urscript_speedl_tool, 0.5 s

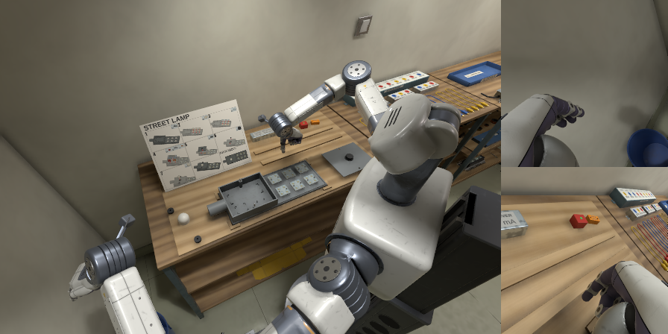R 143 756 843, -2 100 2, 63 0 77, 31, tips 15 15 124, 15 79 125, 7 43 74, -9 40 65, -21 39 59. L -393 653 219, 0 100 0, 100 0 -5, 96, tips 15 12 123, 21 -106 124, 4 -106 125, -13 -107 122, -28 -104 102. Base. Camera 854, -3 72 69, 100 4 0

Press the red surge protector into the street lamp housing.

speedl(in_tool([0.053, 0.256, 0.004, 0.02, -0.02, -0.91]), a=5) # right
rq_move(171) # right
set_thumb([0.000, 0.000, 0.000]) # right
set_index([0.000, 0.000, 0.000]) # right
set_middle([0.000, 0.000, 0.000]) # right
set_ring([0.000, 0.000, 0.000]) # right
set_little([0.000, 0.000, 0.000]) # right
speedl(in_tool([0.000, 0.000, 0.000, 0.00, 0.00, 0.00]), a=5) # left
rq_move(0) # left
set_thumb([0.000, 0.000, 0.000]) # left
set_index([0.000, 0.000, 0.000]) # left
set_middle([0.000, 0.000, 0.000]) # left
set_ring([0.000, 0.000, 0.000]) # left
set_little([0.000, 0.000, 0.000]) # left
set_base([0.000, 0.000, 0.000])
